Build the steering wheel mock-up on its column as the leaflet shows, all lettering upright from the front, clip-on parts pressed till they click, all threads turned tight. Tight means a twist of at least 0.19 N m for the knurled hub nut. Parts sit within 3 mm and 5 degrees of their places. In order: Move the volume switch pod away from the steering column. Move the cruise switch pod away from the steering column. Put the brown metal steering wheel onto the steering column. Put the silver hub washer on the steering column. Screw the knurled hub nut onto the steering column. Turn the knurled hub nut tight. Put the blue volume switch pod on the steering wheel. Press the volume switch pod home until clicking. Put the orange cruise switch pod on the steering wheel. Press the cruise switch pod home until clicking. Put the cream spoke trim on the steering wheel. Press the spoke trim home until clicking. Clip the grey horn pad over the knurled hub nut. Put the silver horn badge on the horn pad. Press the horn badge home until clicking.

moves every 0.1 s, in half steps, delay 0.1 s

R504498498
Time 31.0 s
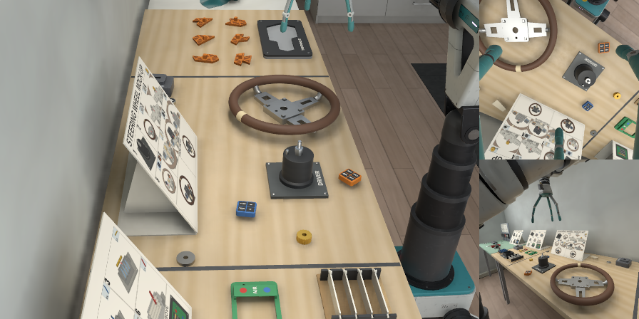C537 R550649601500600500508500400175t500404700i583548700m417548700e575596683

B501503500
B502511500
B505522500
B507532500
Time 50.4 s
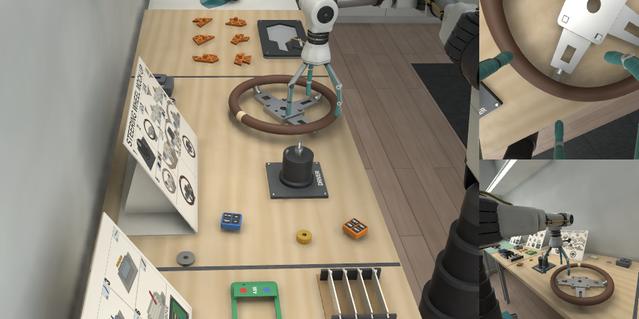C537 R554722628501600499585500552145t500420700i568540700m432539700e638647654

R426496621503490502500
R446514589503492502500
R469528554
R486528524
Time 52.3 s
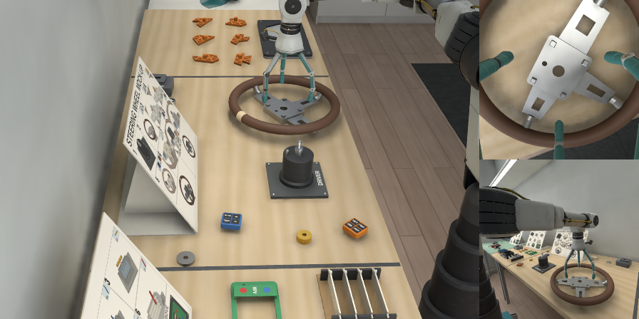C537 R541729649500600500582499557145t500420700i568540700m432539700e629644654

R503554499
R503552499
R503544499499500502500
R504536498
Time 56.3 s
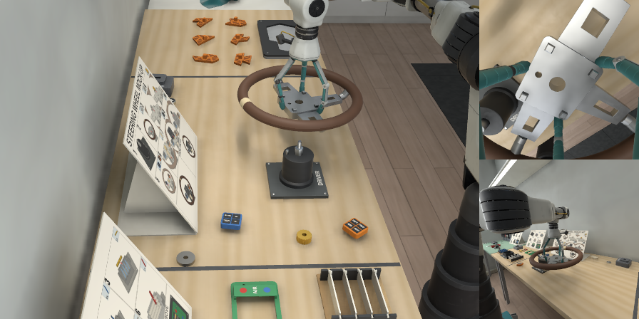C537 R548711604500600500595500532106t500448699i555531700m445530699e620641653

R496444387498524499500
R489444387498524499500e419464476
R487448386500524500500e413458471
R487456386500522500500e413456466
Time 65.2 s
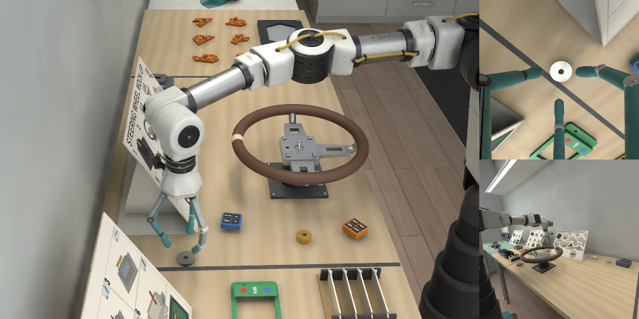C537 R475730484500600500597500525056t500466700i530517700m470517699e542646542

R505530503
R507548504
R505556503
R506554501
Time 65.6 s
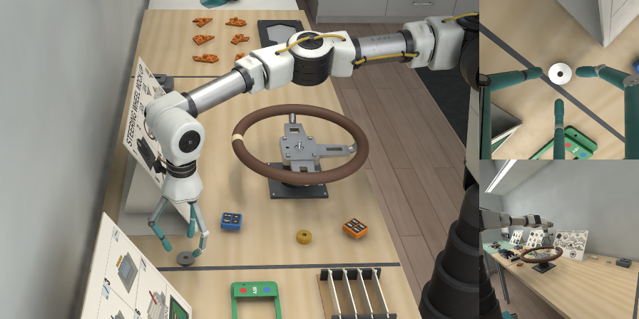C537 R475736485500600500597500525056t500466700i530517700m470517699e542649542

R504548500
R504530500
hold
hold
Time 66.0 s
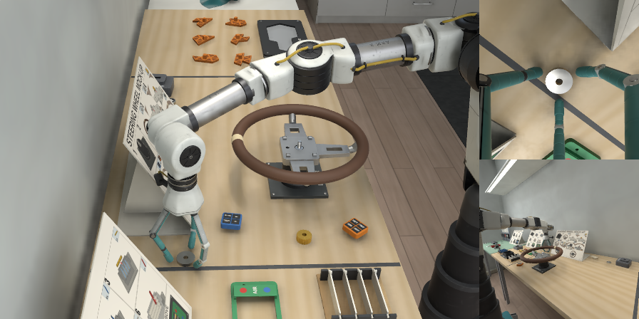C537 R475743485500600500597500525056t500466700i530517699m470517699e543653542

hold
hold
Rt500503500i498499500m502499500
Rt500509500i493496500m507496500
Rt500512500i490494500m510494500
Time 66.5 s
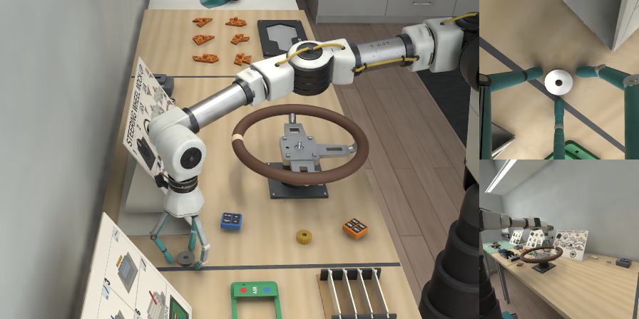C537 R475743485500600500597500525050t500470700i528516699m473516699e543653542

Rt500505500i491494500m509495500
R503500499i496498500m504498500
Rt500504499i497498499m503498499
Rt500510497i491496497m509495497
Rt500513496i485492495m515491495
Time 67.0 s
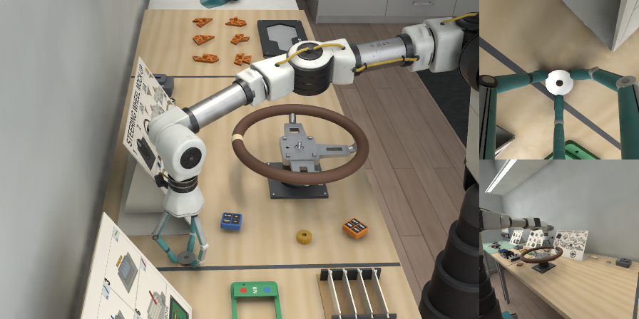C537 R475743485500600500597500525036t500476699i522512699m479512699e543653541

Rt500512497i484490495m516491495
Ri484490495
Ri485491495
hold
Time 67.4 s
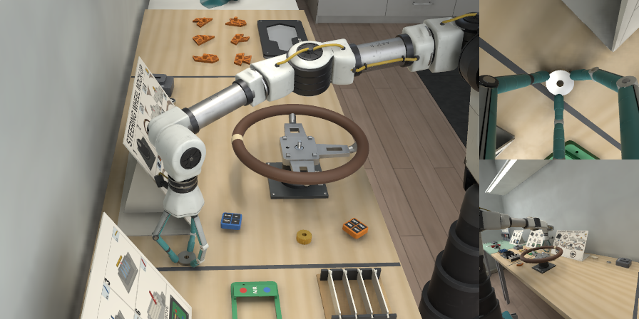C537 R475743485500600500597500525034t500477699i521512699m479512699e543653541

Rm516492495
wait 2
R504474500
R507448504
R513410514i483491495m516493495
R524386526
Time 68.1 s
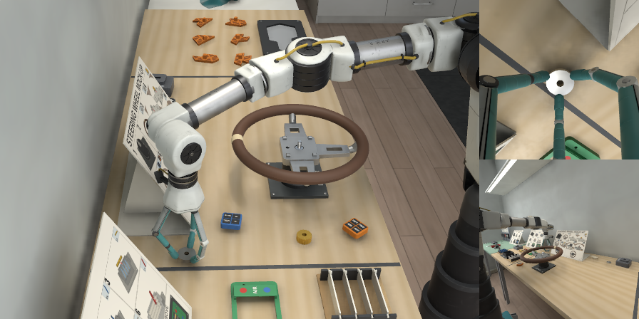C537 R476737486500600500597500525034t500478699i521512699m480512699e542649545

R538374543e494418591
R554376559e501414611
R574392580
R590408596
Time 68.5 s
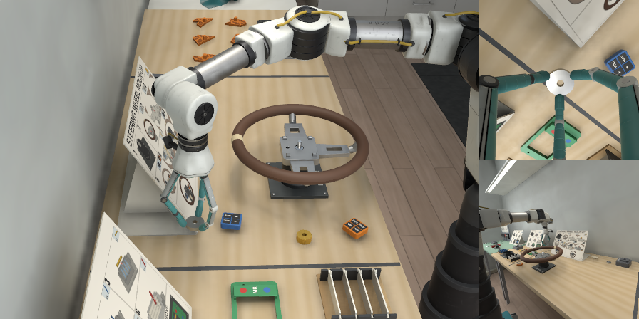C537 R483718494499600500597501525034t500478699i521513699m480512699e541635563

R603428610
R610440617
R614448619
R616452620
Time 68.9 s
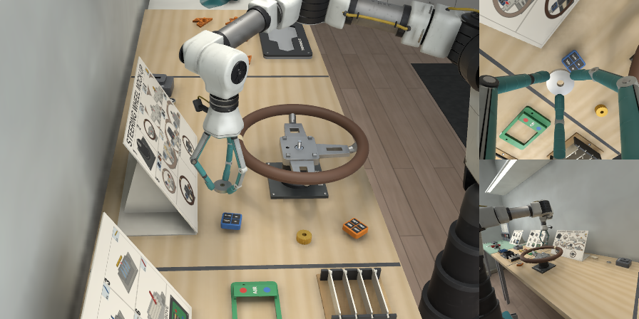C537 R499707513499600500597501525034t500478699i521513699m480512699e547626589

R613454621
R615454622e581480637
R615454622e592482634
R615456622
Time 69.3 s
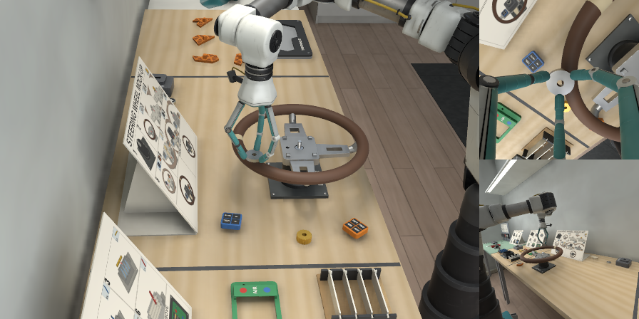C537 R517700533498600500597502525034t500478699i521513699m480513699e560622612

R614466619
R611484615
R600520599
R585554581
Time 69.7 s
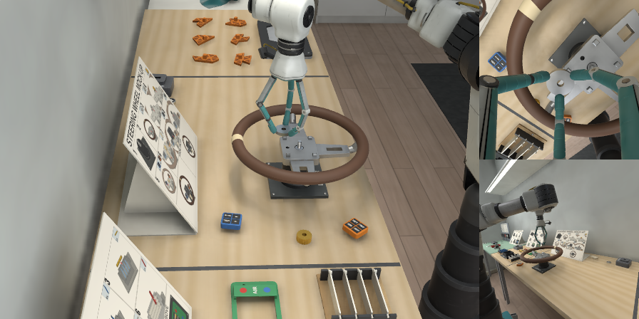C537 R535697552499600499597501525034t500478699i521513699m480513699e577624631

R561568554
R539564532
R522546515
R511528504i483492495m517493495
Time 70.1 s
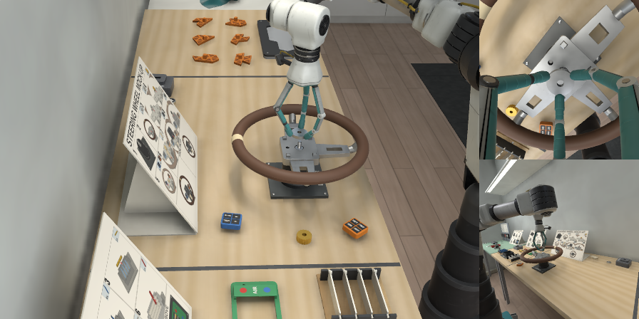C537 R543708560500600500597500525034t500478699i521513699m480513699e585630638

hold
hold
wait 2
R500502496
R500508496
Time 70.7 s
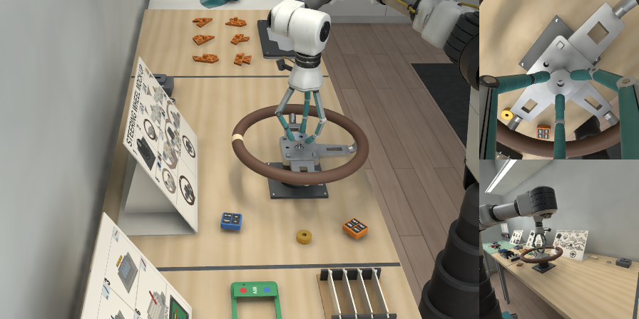C537 R543710560500600500597500525034t500478699i521513699m480513699e585631638

R500514496
R501516498
R501518498
R501518498e503504502
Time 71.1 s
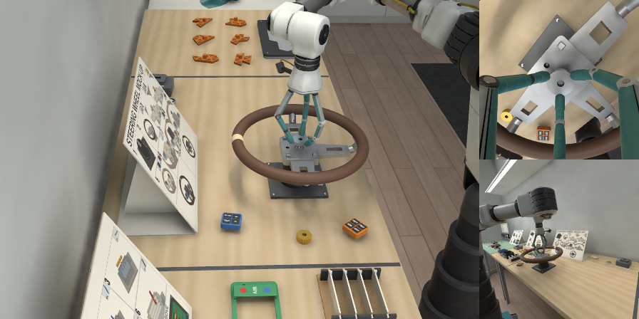C537 R543712560500600500597500525034t500478699i521513699m480513699e584632638

R502518497e503500502
R502516497
R504510498
hold
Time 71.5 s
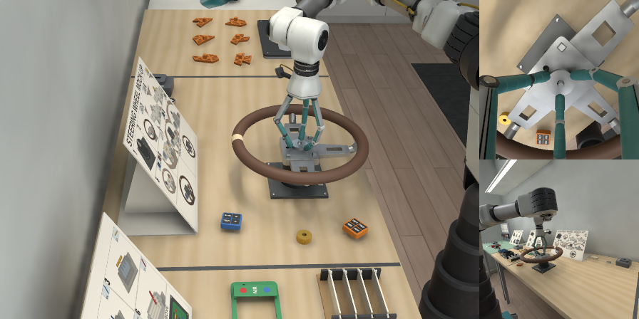C537 R543715560500600500597500525034t500478699i521513699m480513699e584632637

R503500499t500510497i482493494
hold
hold
Rt500505499i491496498m508496498
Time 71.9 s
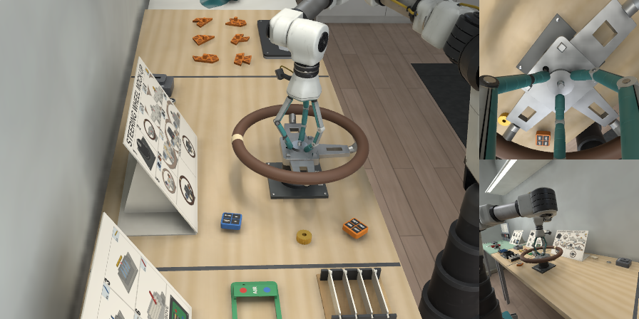C537 R543716560500600500597500525034t500478699i521514699m480513699e584632637

R502494497t500499500i500499500m501500500
R503476495500498500500t500499500i501500500m499501500
R503456488500492500500t500499500i501501500m499501500
R503442463500474500500t500498500i501501500m499501500
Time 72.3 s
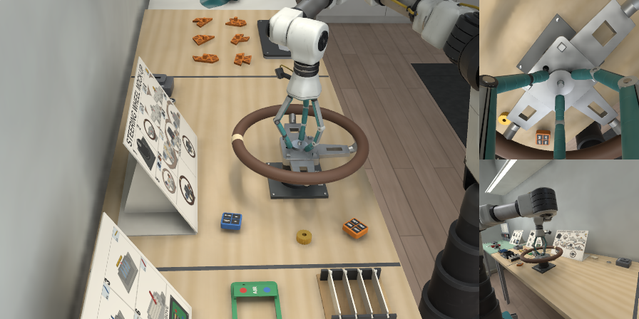C537 R543713560500600500597500526038t500477699i523514699m478514699e584631637

R502442432500454500500t500497500i502501500m498501500
R501454402500434500500t500494500i504502500m495502500
R501468383500420500500t500494500i503501500
R503476375500414500500e416476417
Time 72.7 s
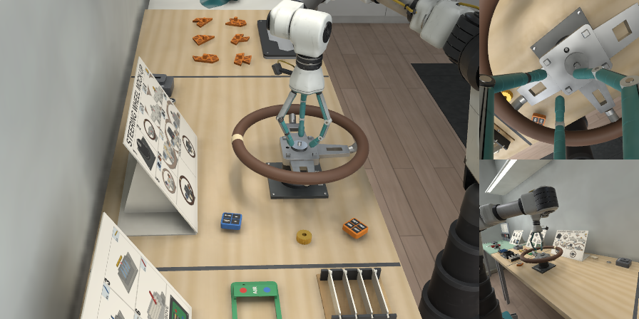C537 R543705547500600500584500555048t500470699i526516699m474516699e574627629

R505480371500412500500m499500500e418474409
R505480371500410500500
R504484369498410499500
R503498370497410501500
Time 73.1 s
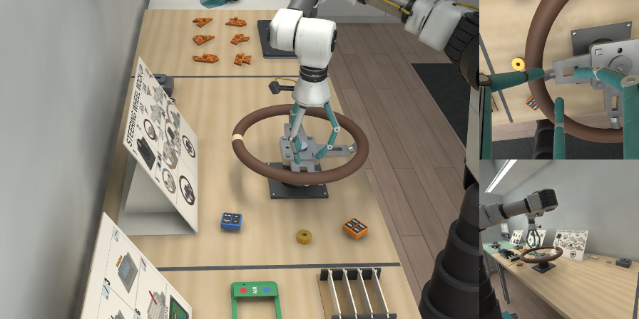C537 R543703526500600501547499588049t500469699i527516699m473516699e560623612

R504518373497412501500
R504552389497424501500
R504582410499438502500e455542418
R503604439499458502500e467550444
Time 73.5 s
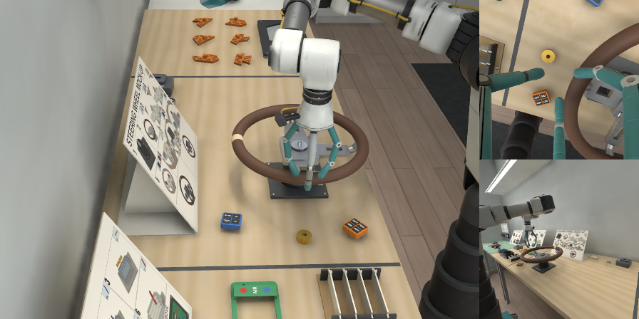C537 R543709507501600500504499600049t500469699i527516699m473516699e550626595

R502610464499474502500
R505596484
R504574493
R504544498
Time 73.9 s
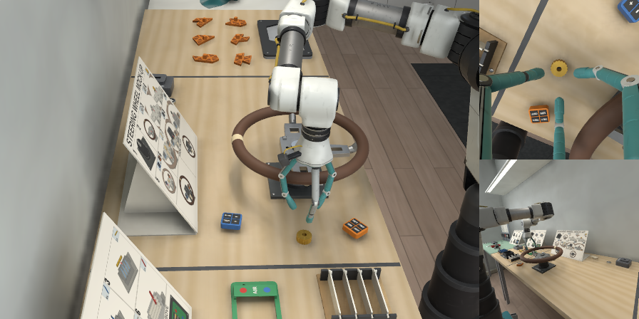C537 R543725503500600500492500600049t500469699i527516699m473516699e546634589

hold
hold
hold
R501498498500500500500
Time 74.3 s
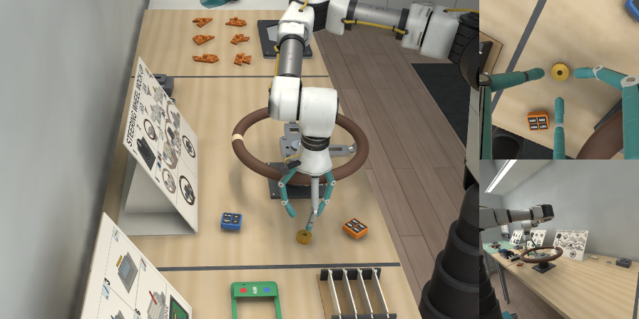C537 R543728503500600500492500600049t500469699i527516699m473516699e546636589

hold
hold
R503518499
R503538502
R503556502
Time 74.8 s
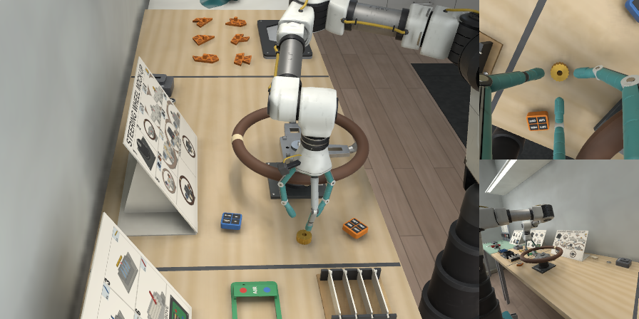C537 R543730503500600500492500600049t500469699i527516699m473516699e546637589

R503562502
R503558499
R503550499
R503532499
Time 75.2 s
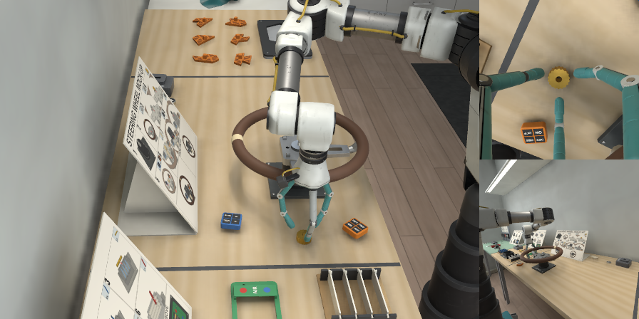C537 R543739503500600500492500600049t500469699i527516699m473516699e546643588

hold
hold
R502500497
hold
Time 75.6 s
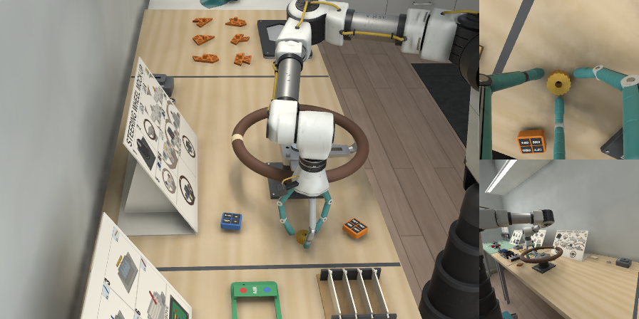C537 R543743503500600500492500600049t500469699i527516699m473516699e546644588

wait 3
R501498498
hold
hold
Rt500504500i495497500m504497500
Rt500510500i491494500m509494500
Rt500511500i491494500m509494500
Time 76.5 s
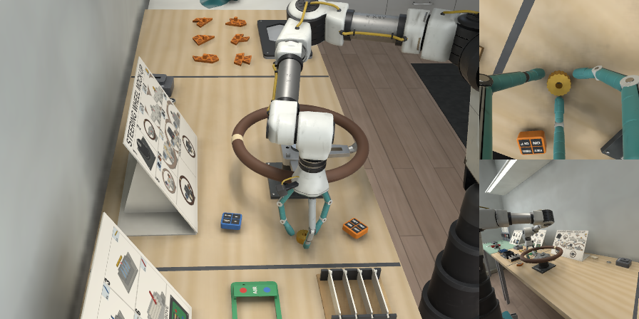C537 R543743503500600500492500600039t500474699i522513699m477513699e546644588

Rt500502500i496498499m504498499
Rt500506498i489494496m511494496
Rt500514495i480489492m519489492
Rt500518494i477487491m523487491
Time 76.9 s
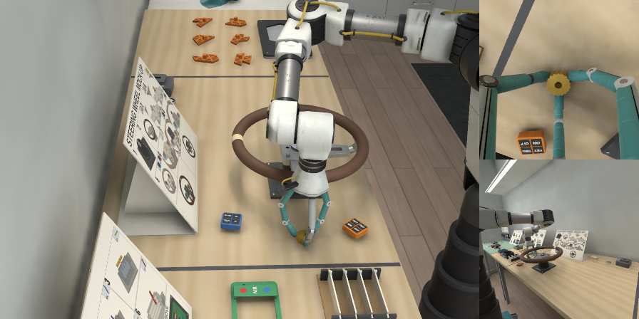C537 R543743503500600500492500600029t500478698i518510699m482510698e546644588

hold
Rt500513496i482489493m518489493
Rt500510497i485491495m514491495
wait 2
R501476498
R502450497
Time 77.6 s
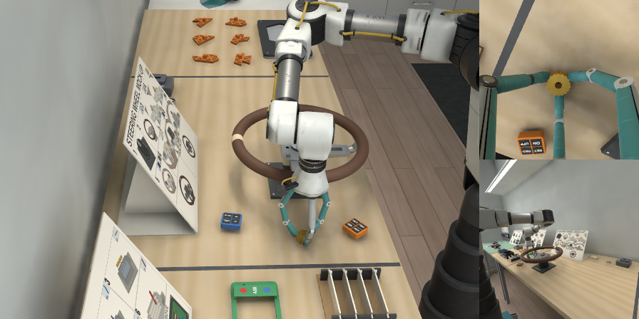C537 R543742503500600500492500600029t500479698i518511699m482511698e546644588

R500416496e504452509
R503392495500498500500e506440513
R502374501500494500500t500512497i483489494m516489494e511432518
R502368508500486500500t500514496i481488493m519488493
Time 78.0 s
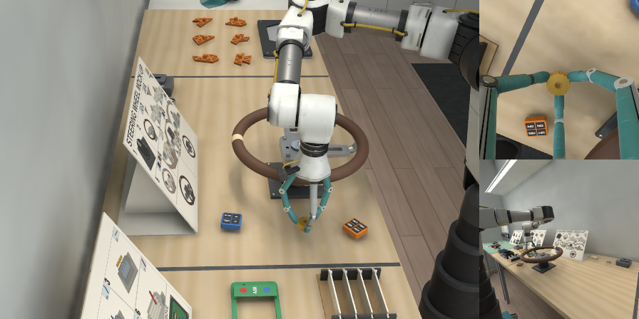C537 R543727503500600500491500600029t500479698i518510699m482510698e547635590

R499368525500472500500t500516495i478486491m521487492
R497372545500454500500
R493396568501436498500
R492426586501422498500
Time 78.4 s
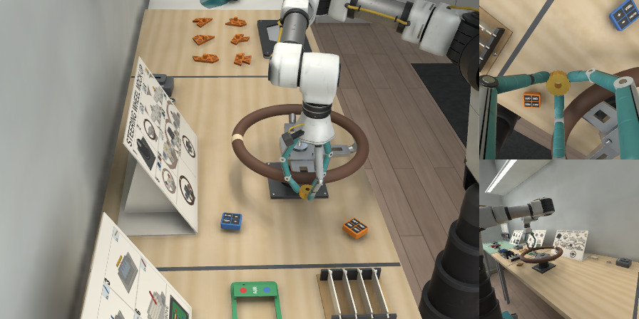C537 R542707509500600499470500595028t500479698i517510698m483510698e551626598

R491458596501412498500e551500592
R490478601500408500500e556510595
R494490603502408501500e560512592
R498496603502408501500e564520593
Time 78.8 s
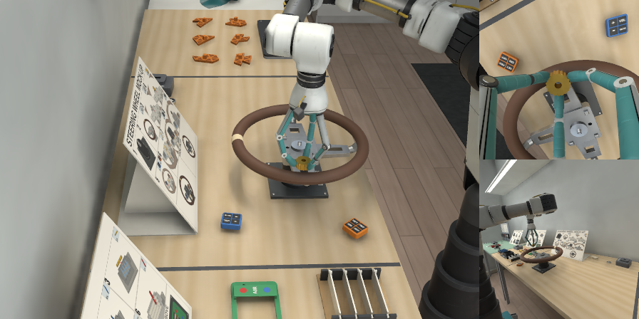C537 R540702526500600499428501569028t500479698i517510698m483510698e559626613

R503498603502406501500e569520588
R506498602500406500500e576518588
R510498603500406500500
R513498602500408500500
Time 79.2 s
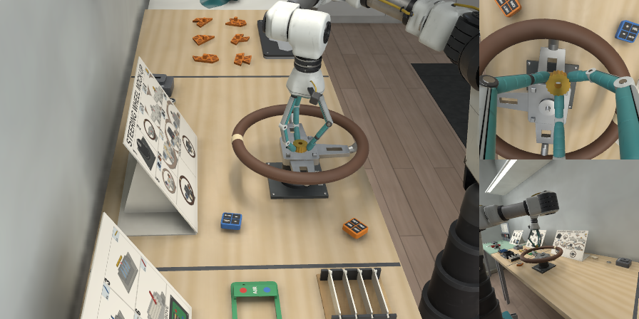C537 R541702543500600499403500524028t500479698i517510698m483510698e571629627

R517504598502410501500i479487492m520486492
R518514589503418499500
R514526564503440499500
R507536536503464499500
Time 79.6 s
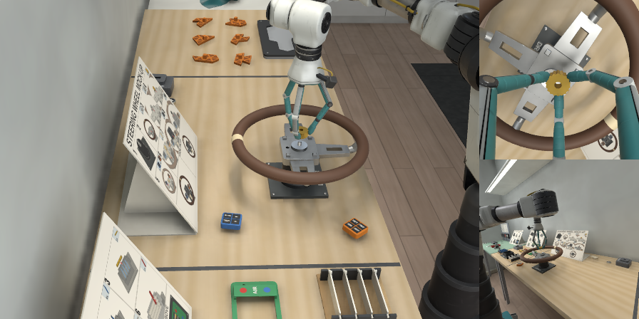C537 R543704558500600499402500478028t500478698i517510698m482510698e583633637

R504534514
R503524502
hold
hold
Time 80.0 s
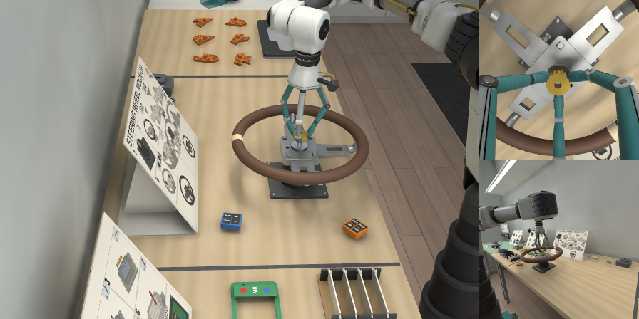C537 R543709560500600500404500471028t500478698i517510698m482510698e584635638

hold
hold
R501502498
R499508497
R499514497
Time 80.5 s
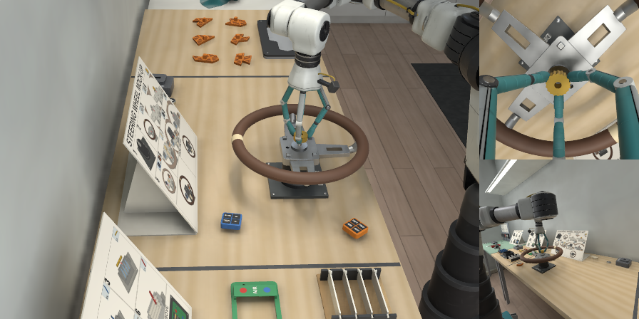C537 R543710560500600500404500472028t500478698i517510698m482510698e584635638

R500516496
R502512497499500502500i480486492
hold
hold
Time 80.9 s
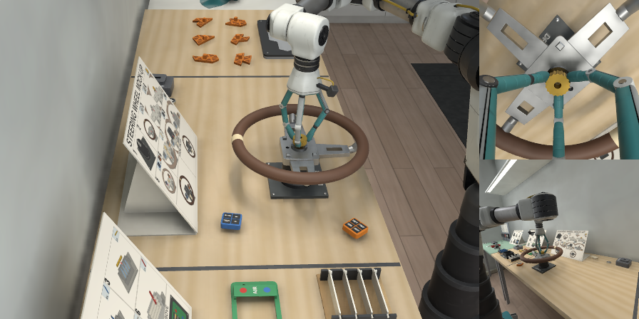C537 R543712560500600500404500472028t500478698i517509698m482509698e584636638

hold
R501500498500544500500e508498507
R501500498500588500500
R500502500500624500500
